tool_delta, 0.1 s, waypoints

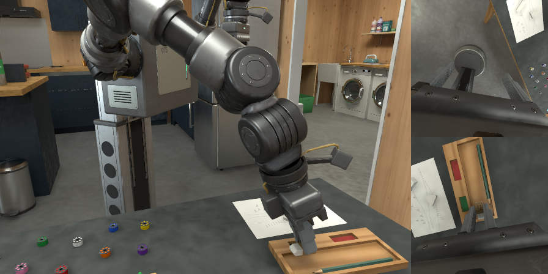R 163 306 404, 34 94 7, 20 0 -98, 18. L 85 53 845, 0 100 0, -43 0 -90, 110. Camera 1161, 0 29 96, 100 1 0

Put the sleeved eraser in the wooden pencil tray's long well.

R501499501500499500496 L500500500
